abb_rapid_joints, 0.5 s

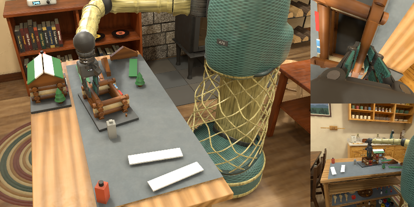R joints 92 51 89 96 91 90 -24, 790 -296 102, 0 0 -100, 93 -37 0, 22. Torso joints 599. Base. Camera 1498 678 851, -62 -53 -57, -65 76 -1
MoveAbsJ [91.6,51.4,88.5,95.8,91.2,89.9,-23.8], vmax, fine, tool0;
g_MoveTo 22.5;
Set_torso [598.7];
Set_base [0.0,0.0,0.0];

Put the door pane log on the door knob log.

MoveAbsJ [91.9,51.6,88.6,96.0,91.3,89.6,-23.8], vmax, fine, tool0;
g_MoveTo 35.7;
Set_base [0.1,0.0,0.0];
